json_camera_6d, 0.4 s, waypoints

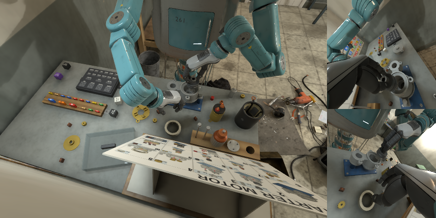R 24 4 624, 4 52 85, 92 -36 18, 35, tips 15 22 124, 21 72 125, 4 72 125. L 122 -123 642, 3 53 85, 99 -15 6, 14, tips 14 -32 124, 24 -60 125, 6 -62 126. Base. Camera 668, -4 -52 -85
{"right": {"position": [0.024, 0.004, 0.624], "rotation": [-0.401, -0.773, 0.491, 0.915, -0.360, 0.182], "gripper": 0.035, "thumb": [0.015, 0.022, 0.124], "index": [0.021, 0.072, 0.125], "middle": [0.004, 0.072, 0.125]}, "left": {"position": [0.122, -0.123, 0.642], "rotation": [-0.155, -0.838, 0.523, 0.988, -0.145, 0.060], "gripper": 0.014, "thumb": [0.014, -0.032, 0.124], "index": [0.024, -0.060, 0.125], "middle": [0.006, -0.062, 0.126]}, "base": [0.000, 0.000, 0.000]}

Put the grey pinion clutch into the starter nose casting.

{"right": {"position": [0.024, 0.004, 0.624], "rotation": [-0.402, -0.773, 0.491, 0.915, -0.360, 0.182], "gripper": 0.036, "thumb": [0.015, 0.021, 0.124], "index": [0.021, 0.072, 0.125], "middle": [0.004, 0.073, 0.126]}, "left": {"position": [0.116, -0.113, 0.677], "rotation": [-0.089, -0.847, 0.525, 0.996, -0.087, 0.027], "gripper": 0.000, "thumb": [0.017, -0.057, 0.114], "index": [0.021, -0.047, 0.120], "middle": [0.005, -0.049, 0.120]}, "base": [0.000, 0.000, 0.000]}
